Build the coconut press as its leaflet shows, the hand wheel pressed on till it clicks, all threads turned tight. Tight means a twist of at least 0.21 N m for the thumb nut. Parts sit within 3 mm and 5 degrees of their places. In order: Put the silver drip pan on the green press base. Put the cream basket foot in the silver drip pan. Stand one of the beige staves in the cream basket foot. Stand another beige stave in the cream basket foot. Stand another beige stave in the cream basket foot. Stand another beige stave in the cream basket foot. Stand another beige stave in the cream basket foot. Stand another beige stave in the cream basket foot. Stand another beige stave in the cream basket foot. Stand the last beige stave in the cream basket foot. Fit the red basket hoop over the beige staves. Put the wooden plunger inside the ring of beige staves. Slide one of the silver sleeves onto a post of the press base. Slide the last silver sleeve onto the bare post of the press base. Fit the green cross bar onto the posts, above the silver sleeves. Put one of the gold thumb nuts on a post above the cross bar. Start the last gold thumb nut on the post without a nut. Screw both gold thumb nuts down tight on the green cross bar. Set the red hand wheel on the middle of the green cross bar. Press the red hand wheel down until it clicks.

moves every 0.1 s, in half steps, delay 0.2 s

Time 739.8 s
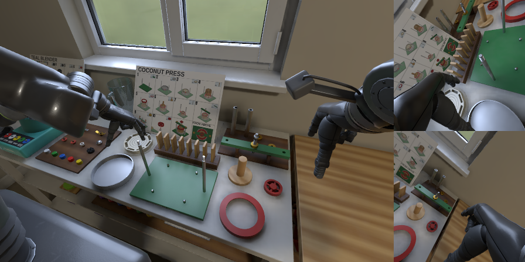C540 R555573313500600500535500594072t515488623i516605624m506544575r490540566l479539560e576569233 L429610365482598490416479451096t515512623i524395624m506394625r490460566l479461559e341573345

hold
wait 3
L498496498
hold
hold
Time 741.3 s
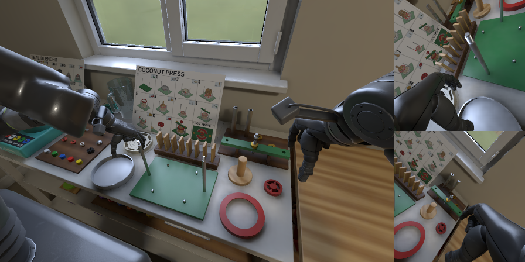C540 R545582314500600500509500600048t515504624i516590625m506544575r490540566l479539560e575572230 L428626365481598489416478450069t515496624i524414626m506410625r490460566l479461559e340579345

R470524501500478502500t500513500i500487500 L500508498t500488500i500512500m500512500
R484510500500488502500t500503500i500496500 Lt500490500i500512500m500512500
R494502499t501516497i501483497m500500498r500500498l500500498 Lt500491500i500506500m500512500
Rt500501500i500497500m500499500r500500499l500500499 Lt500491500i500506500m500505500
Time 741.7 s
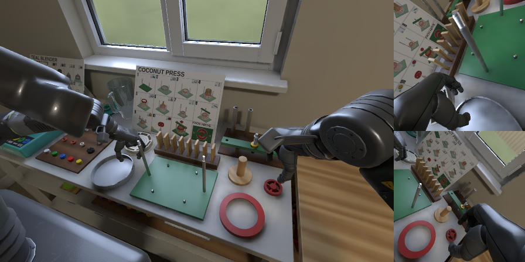C540 R538588315500600500491500600026t515518624i516575625m506544575r490540566l479539560e575574229 L429630365482598489416478450040t515481624i524428626m506425625r490460566l479461559e339581345

Rt499502500 Lt500497500m500505500
Rt500509499i500492499m500500499 Lt500497500
Rt500499501i499502501m500501500r500500501l500500501 Lt500497499i500503499m500503499r500500499
Lt501488497i499506498m500506498r500500497l500499498
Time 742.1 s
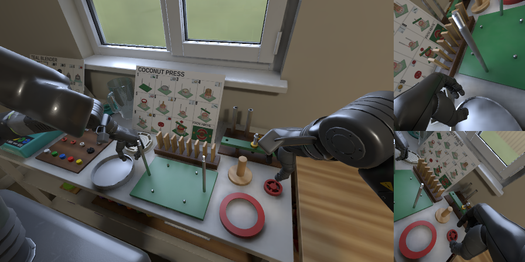C540 R538588315500600500490500600017t515523624i516569625m506543574r490540565l479539559e575574229 L429630365482598489416478450026t515475624i524434626m506433625r490460566l479461559e339581345

R498496498t500494501i499507501m500500501 Lt500499500i500501500m500501500r500500499l500499500
Li500497501m501499501r500500501l500500501
Li500496501
Li500498500r500500501
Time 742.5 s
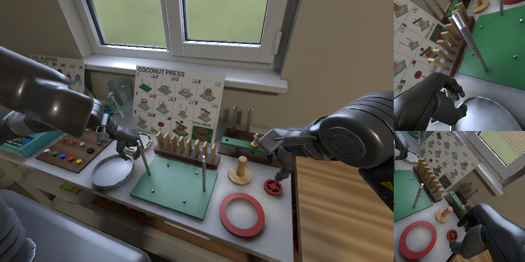C540 R538587315500600500490500600021t515522625i515572626m506544574r490540566l479539560e575574229 L429630365482598489416479450020t515470624i524436625m506435625r490460565l479461559e339581345

hold
L498504500t500495500i500505500m500505500
L500516500500502500500
L500524500t500495500i500505500m500506500
R500498498 L500526500t500496500i500505500m500506500
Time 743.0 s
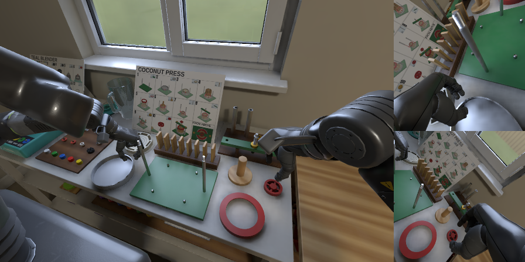C540 R538587314500600500490500600021t515522624i515572625m506543574r490540566l479539560e575574229 L429632365482598489416478451017t515469624i524437626m507438626r490460566l479461560e339581345

L498522498t500496500i500505500m500506500
Lt500496500i500505500m500506500
Lt500496500i500506500m500506500
Lt500496500i500506500m500501500
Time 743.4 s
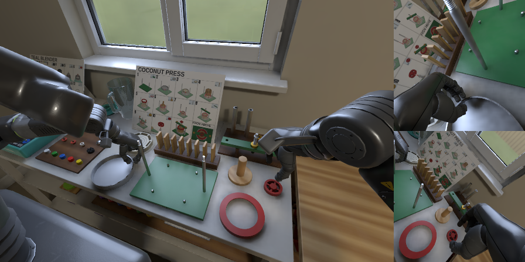C540 R538587314500600500490500600021t515522624i515572625m506543574r490540566l479539560e575574229 L429636365482598489416478451007t515465624i524442626m507444626r490460566l479461560e339583345

Lt500496500i500505499
Lt500492497i499504498m499506497r500500499
Lt503476489i497512494m498514493r500500497l500500498
Lt505463478i495520490m498520488l501500497
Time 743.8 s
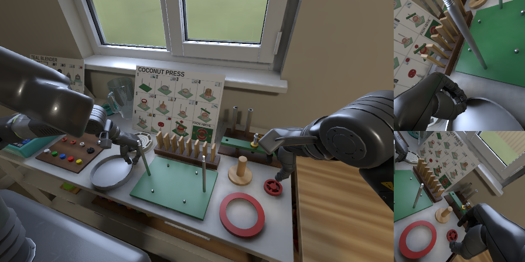C540 R538587314500600500490500600021t515522624i515572625m506543574r490540566l479539560e575574229 L429636365482598489416478451001t515462625i524447626m507446625r490460566l479461560e339583345

Lt506459475i494521489m498521487r500500497
Lr500500497l501499497
L500484500r500500497
L500460500r500500497l501500498
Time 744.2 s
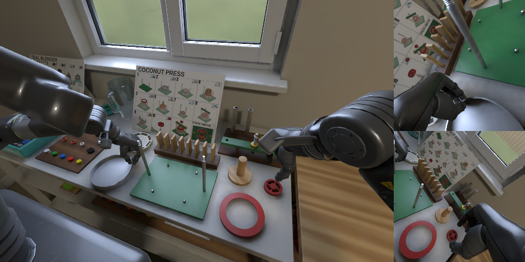C540 R538587314500600500490500600021t515522624i515572625m506543574r490540566l479539560e575574229 L429636365482598489415479451000t515460624i523448625m506448625r490460563l479461557e339583345

L500424500r500500497l500500498
L502388498500500502500e507456507
L502364498t506460475r500499497l500500498e516444510
L504356497e520442511
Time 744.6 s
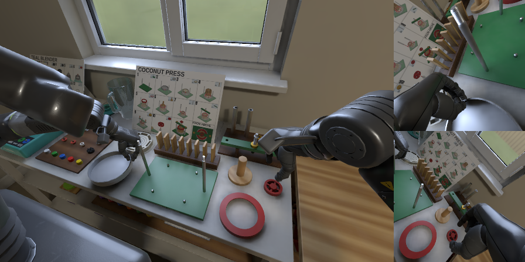C540 R538587315500600500490500600021t515522624i515572625m506543574r490540566l479539560e575574229 L429626365482598489415479451000t515460624i524449625m507448625r490460560l479460554e340578345

L506356497l500499498e524444513
R498498498 L507358495e535442515
L511378494498502500500r500499499e537450515
L517414491498504500500e536458513
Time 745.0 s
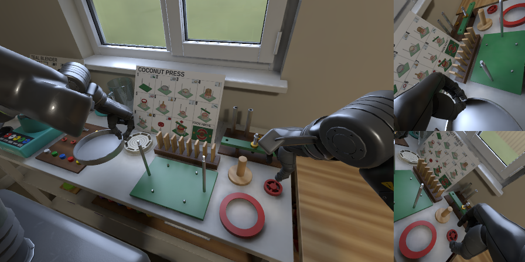C540 R538587314500600500490500600021t515522624i515572625m506543574r490540566l479539560e575574229 L430593365482598489416479451000t515460624i524449625m507448625r490459557l478460552e345566347

L536450484500508502500
L567478474500512502500r499499499l500499499
L596492463500514502500
L615498458500518500500
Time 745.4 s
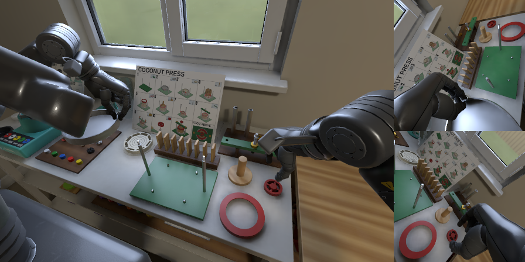C540 R538587314500600500490500600021t515522624i515572625m506543574r490540566l479539560e575574229 L438580361481598490413478456000t515460624i524449625m507448625r490458556l478459551e354559351

L624498453500520500500e609476528
L628498450500520500500e620470518
L626496451500520500500e623476510
L624498451500520500500e626482501
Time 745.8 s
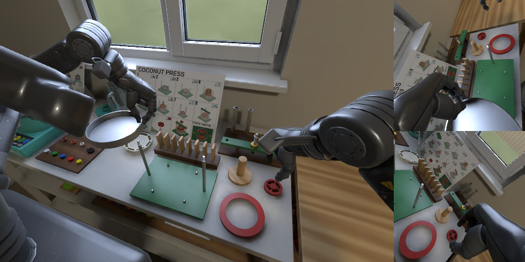C540 R538587314500600500490500600021t515522624i515572625m506543574r490540566l479539560e575574229 L464580352479598493408478468000t515460624i524449625m507448625r490458556l478458551e377553357

L607502458500518498500e607492496
L578504470500514498500e578500494
L548526483500508498500e548512499
L527562490500504500500e521530507
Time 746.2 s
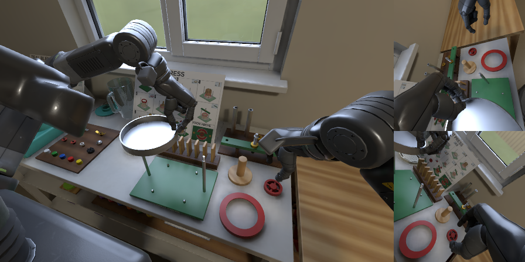C540 R538588314500600500490500600021t515522624i515572625m506543574r490540566l479539560e575573229 L487581344478598495404478480000t515460624i524449625m507448625r490458556l478458551e400551356

L513600494500502500500e508546513
L507624495
L502634498
L500636498
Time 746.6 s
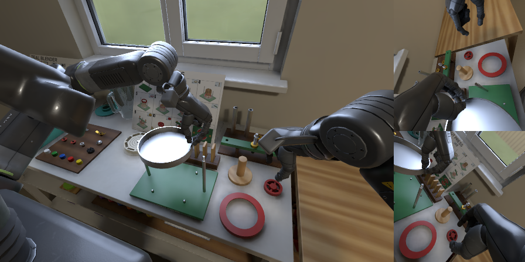C540 R538587314500600500490500600021t515522624i515572625m506543574r490540566l479539560e575573229 L491597342478598496404478482000t515460624i524449625m507448625r490458556l478458551e402560359

L500616498
L497586496e501542506
L497548496
L498518498t507460475i495517491r500499500
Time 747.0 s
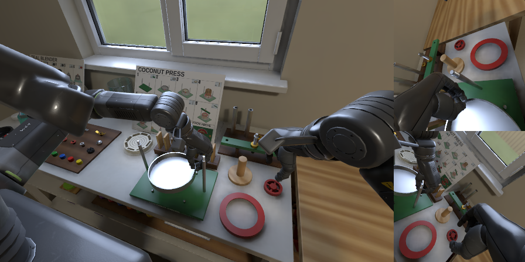C540 R538587314500600500490500600021t515522624i515572625m506543574r490540566l479539560e575573229 L492624342479598496404478482000t515460624i524450624m507448625r490458556l478458551e402573361

L498500500
hold
hold
hold
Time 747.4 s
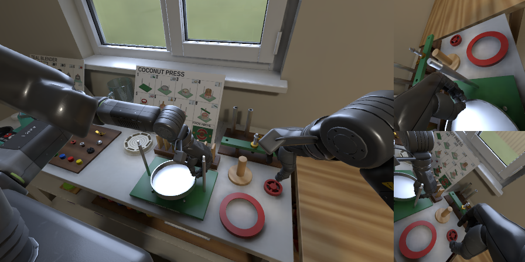C540 R538587314500600500490500600021t515522624i515572625m506543574r490540566l479539560e575574229 L492628342479598496404478482000t515460624i523450624m507448625r490457556l478458550e402575361

hold
L500498498506502501500
L504500497510502500500
L504500497508500501500
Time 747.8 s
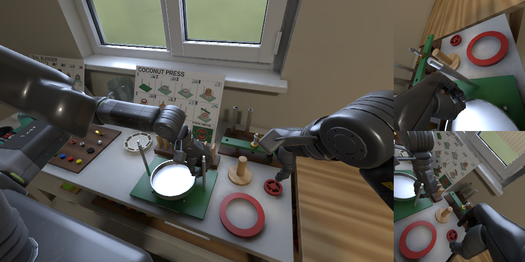C540 R538587314500600500490500600021t515522624i515572625m506543574r490540566l479539560e576574229 L492628342479598496404478482000t515460624i522450624m507448625r490457556l478458550e402574361

L500500498
L498502498
L498506498
L498508498
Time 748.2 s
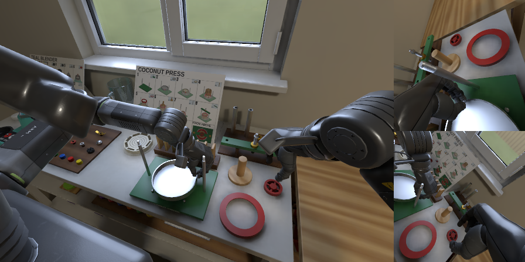C540 R538587314500600500490500600021t515522624i515572625m506543574r490540566l479539560e576574229 L492629342479598501404479482000t515460624i522450624m507448625r490457556l478458550e404574361

L498510498
L498508498
L498504500m497521486
L498500500
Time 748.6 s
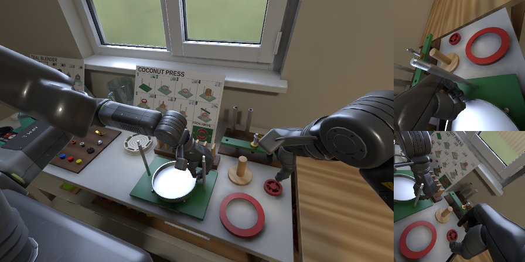C540 R538587314500600500490500600021t515522624i515572625m506543574r490540566l479539560e575574229 L492632342479598501404479482000t515460624i522450624m507448625r490457556l478458550e404576361

hold
hold
L498498498502500500500t505472486i498511495m498514492
L498496498t501493498i500503499m500504498
Lt500501500i500499500m500499500
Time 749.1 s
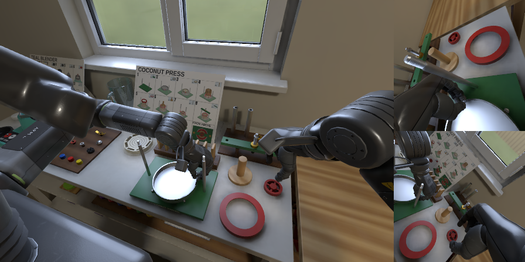C540 R538587314500600500490500600021t515522624i515572625m506543574r490540566l479539560e576574229 L492632342479598501404479482000t515460624i522450624m507449625r490457556l478458550e404576361

L498492500t500501500i500498500m500498500
L496472501t500501500i500498500m500498500
L492448501t500501500i500498500m500498500
L478422513500498498500t500506500i500493500m499492500r500501502l500501501e474460500
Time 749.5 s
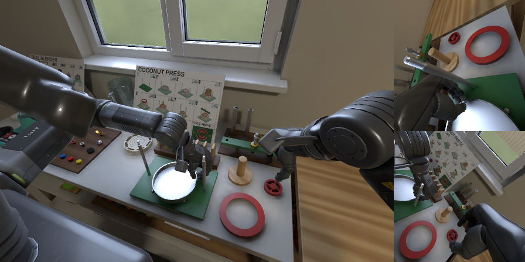C540 R538587314500600500490500600021t515522624i515572625m506543574r490540566l479539560e576574229 L492631342479598502404479481001t515463624i523447625m507447625r490457556l478458550e403575361

L458408529499496496500t500506500i500491500m499491500r500503503l501502505e449452500
L431416549499494492500i500492501r500501505l500501504
L409436564499490492500r500501503l501502504
L397460578500488490500r500500502l501501504
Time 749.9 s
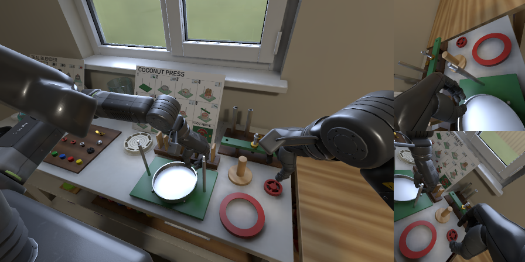C540 R538587314500600500490500600021t515522624i515572625m506543574r490540566l479539560e575573229 L487615347481598501404482480013t515468624i523440625m506439625r490459558l478460553e393566361

L395476579500490490500i501499500r500499504l501501504
L391488579500490490500t500501500r500499504l500499503e377520476
L391494579500488490500l500500502e388520468
L391504579500488490500r500500502e395524461
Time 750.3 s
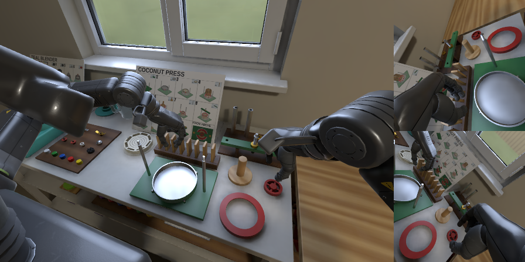C540 R538587314500600500490500600021t515522624i515572625m506543574r490540566l479539560e575573229 L466608363489599500405489472017t515469624i524437625m506437625r490459563l479461558e367569358

L393512579500488490500r500501501e405528458
L394526577502488490500e414532454
L402546573503490491500r500501501e431534458
L420566559503492491500e448532463
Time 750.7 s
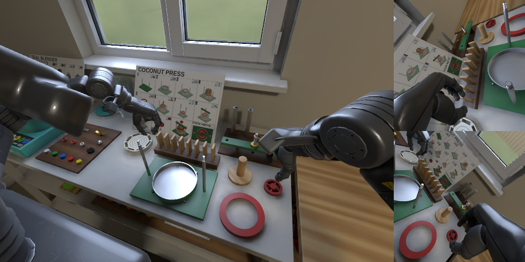C540 R538587314500600500490500600021t515522624i515572625m506543574r490540566l479539560e575574229 L443609380497600500407497464018t515470624i524437625m506437625r490459565l478461560e346575349

L441582541501494494500
L467578523
L485560510
L496532501
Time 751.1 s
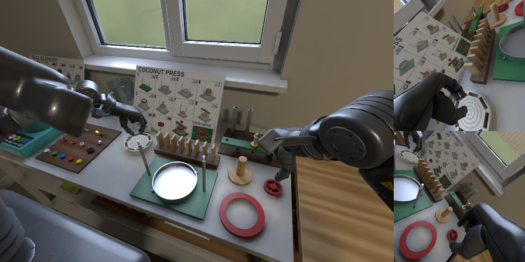C540 R538587314500600500490500600021t515522624i515572625m506543574r490540566l479539560e575574229 L428624391502600501409502459018t515470624i524437625m506437625r490460566l478461560e337582343

hold
hold
hold
L500498498
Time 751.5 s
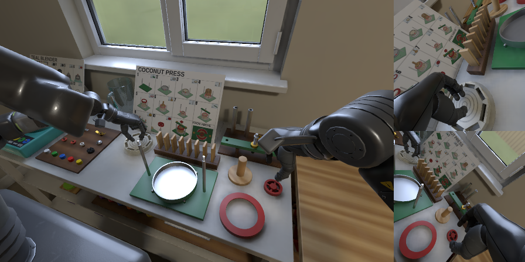C540 R538587314500600500490500600021t515522624i515572625m506543574r490540566l479539560e575573229 L427630392502600501409502459018t515470624i524437625m506437625r490460566l478461560e337583343

Lt500502501i500496501m500499501
Lt500517503i501479501m500488502r500501505l501500501
Lt500541498i500460496m500465499r498491529l501500515
Lt500556487i499446486m499446490r496456547l497479541
Lt499547482i497455481m498448482r495423537l490439540
Lt498529483i497474486r499419509l490416508
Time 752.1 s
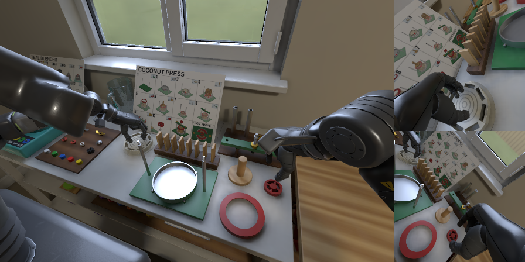C540 R538587314500600500490500600021t515522624i515572625m506543574r490540566l479539560e575573229 L427630392502600501409502459070t515496626i525407625m506414626r490458585l480462569e337583343

Lt501512490i498489492m499484490r501455494l492437487
Li499496497r502483493l499474484
Lr501493495l501492491
L500502498500498500500t500496504i500505504m499505504r501502503l504504504
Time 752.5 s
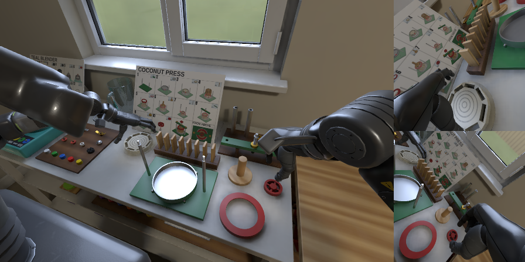C540 R538587314500600500490500600021t515522624i515572625m506543574r490540566l479539560e575573229 L427630392502600501409502459096t514535607i522371608m505371609r486376609l468381590e337583343

L500508498r500503504l503504504
L502514498t500495504i500505504m500506504r500504504l501504504
L502516498t500495504i500504504m500505504r500505504l500505505
L502516498i500504504m500505504r500506504l500505505
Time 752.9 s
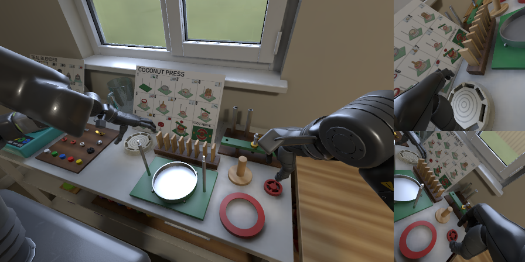C540 R538587314500600500490500600021t515522624i515572625m506543574r490540566l479539560e575573229 L427632392502600501409502458096t515532610i521375611m504374612r487375610l472382592e337584343

L500516498i500505504m500504504r500506504l500505504
L500516498t500498501i500506504m500505503r500506504l500505504
L498516500t500497501i500506504m500505503r500505503l500504503
L498512500t500496502i500505503m500505503r500505503l500504503
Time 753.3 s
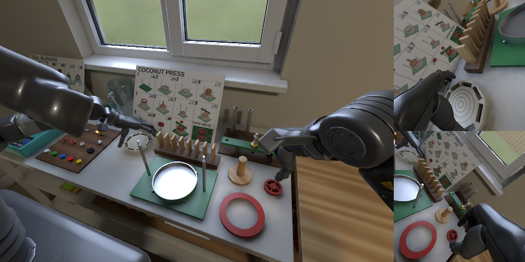C540 R538587314500600500490500600021t515522624i515572625m506543574r490540566l479539560e575573229 L428636392502600501409502458096t515528614i521380616m504380617r487382615l472389597e337585343

Lt500496503i500505503m500504503r500505503l500506504
Lt500496503i500505503m500504503r500504503l500506504
L500498498t500496503i500499500m500504503r500504503
Lt500495503i500499499m500505503r500505502l501503502
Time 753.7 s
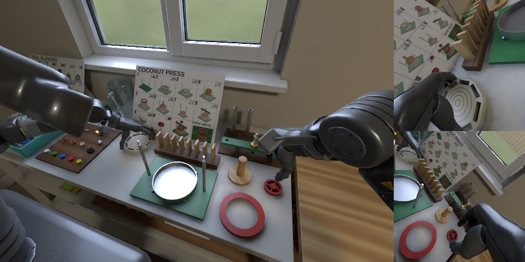C540 R538587314500600500490500600021t515522624i515572625m506543574r490540566l479539560e575573229 L428638392502600501409502458096t515523617i521386619m504385620r487388619l472395602e337586343

Lt500501500m500505503r500502500l501504502
Lt500494502i500504502m500501500r500502501l500497498
Lt500487504i500507504m500502500r500502500
Lt500481505i500510504m500503499
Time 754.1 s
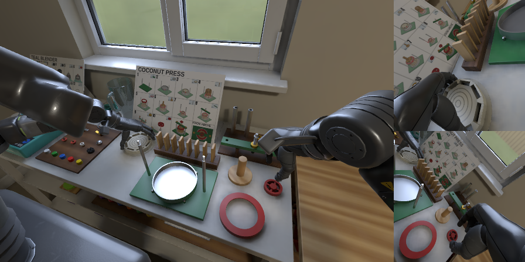C540 R538587314500600500490500600021t515522624i515572625m506543574r490540566l479539560e575573229 L428638392502600501409502458096t515522618i521386619m504389623r487390620l472400604e338586343

Lt499482505i499511504m500506501r501505501
Lt499485504i499513504m500508501r501505501
hold
Lt498486503
hold
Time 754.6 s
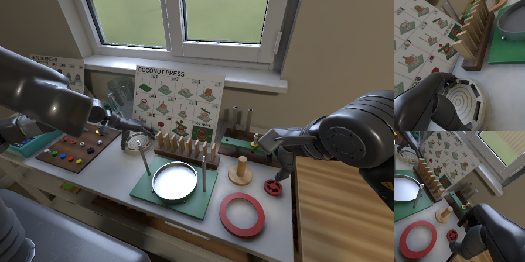C540 R538587314500600500490500600021t515522624i515572625m506543574r490540566l479539560e575573229 L428638392501600501409501458096t516518620i521386620m504387622r487389619l472395602e338586343

hold
L498474498502500498500
L498446498
L500402498e496466499
L499376496e503458504
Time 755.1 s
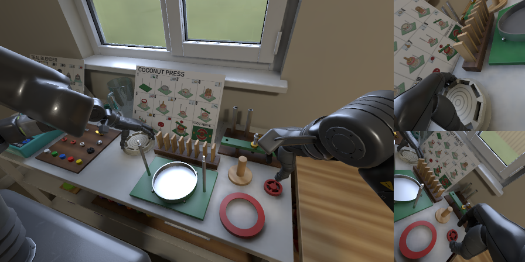C540 R538587315500600500490500600021t515522624i515572625m506543574r490540566l479539560e575574229 L428633392502600501409502458096t516518620i521386620m504387622r487389619l472395602e337585343

L499360496t497487503i500510504e507456507
L501358496e514456510
L503358493e520454513
L505362491e524454515
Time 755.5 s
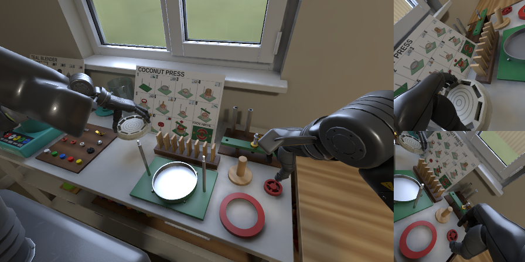C540 R538587314500600500490500600021t515522624i515572625m506543574r490540566l479539560e575574229 L428606391502600501409503458096t515517620i521387620m504387622r487389619l472395602e338576344

L510394484e522464513
L517426477e520468509
L534462458t496488503r502505502
L555484437
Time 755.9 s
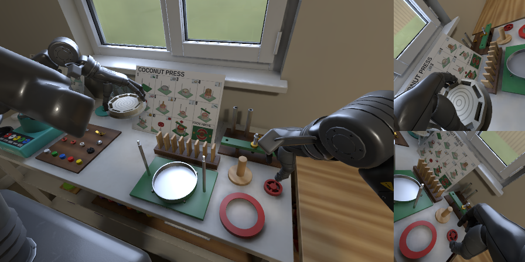C540 R538587314500600500490500600021t515522624i515572625m506543574r490540566l479539560e575574229 L430584388502600501409503458096t515517620i521387621m504387622r487389619l472395602e343567346

L576496414
L588498400500498498500t498488503r501507502
L591498393e552470523
L591496393e566462524
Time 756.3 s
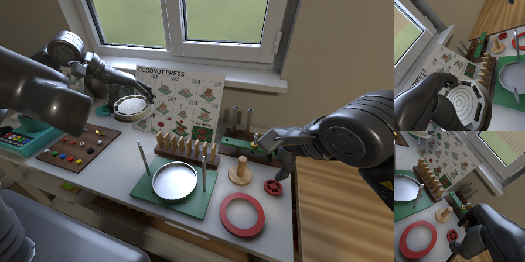C540 R538587314500600500490500600021t515522624i515572625m506543574r490540566l479539560e575573229 L445582372502600501409503458096t514518620i521388621m504387622r487389619l472395602e350564350

L591496393e582456524
L589498396e590454521
L574496412
L556504431
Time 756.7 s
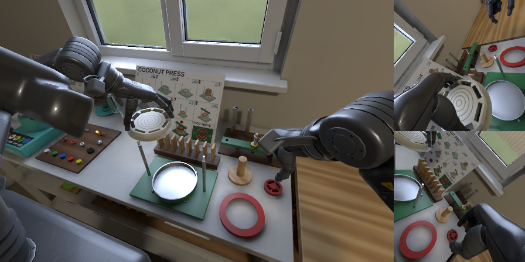C540 R538587314500600500490500600021t515522624i515572625m506543574r490540566l479539560e575573229 L464582350502600501410503457096t514518620i521388621m504387622r487389619l472395602e366555354

L534532458
L519564477t499489503i499509503m500508502
L506600489
L505624493500498500500e511558519
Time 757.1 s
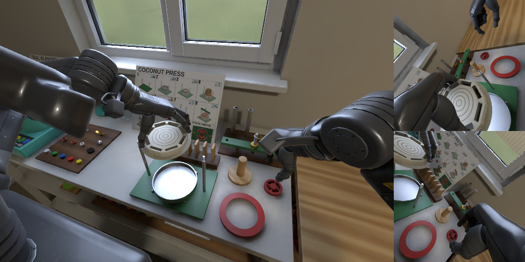C540 R538587314500600500490500600021t515522624i515572625m506543574r490540566l479539560e575573229 L473589340503600501410503457096t514518620i521388621m504387622r487389619l472395602e376554357

L503632495e511562517
L501628496
L497600496
L498570498
